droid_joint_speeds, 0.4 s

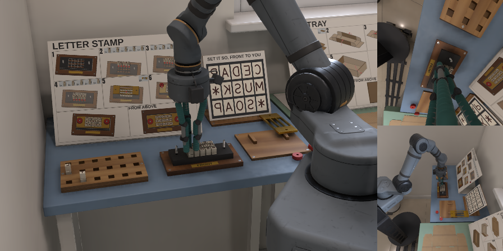R joints 53 -40 30 114 -12 43 -128, 484 -203 61, -1 -1 -100, 97 26 -1, 14. Torso joints 695. Base. Camera -56 813 658, 43 -80 -43, -89 -46 -2

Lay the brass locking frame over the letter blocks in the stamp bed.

[0.00, 0.00, 0.00, 0.00, 0.00, 0.00, 0.00, 0.80, 0.000, 0.000, 0.000, 0.000]
